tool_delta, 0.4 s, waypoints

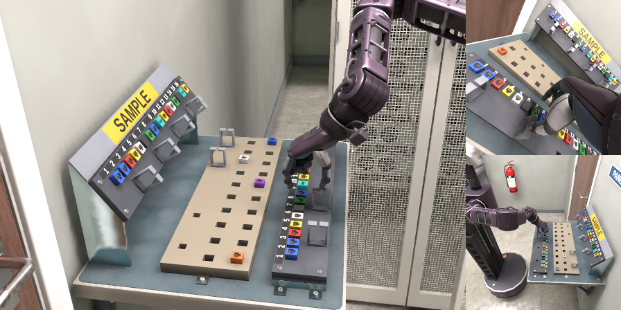R 111 519 840, 2 100 -1, -98 2 20, 30, tips 12 9 104, 12 68 105, 6 36 62, -8 34 56, -18 33 50. Base. Camera 597, -2 47 88, 100 5 0

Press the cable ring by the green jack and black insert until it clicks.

R491510492498499500488t501511500i501490499m500500498r500500498l500500498 B500500500
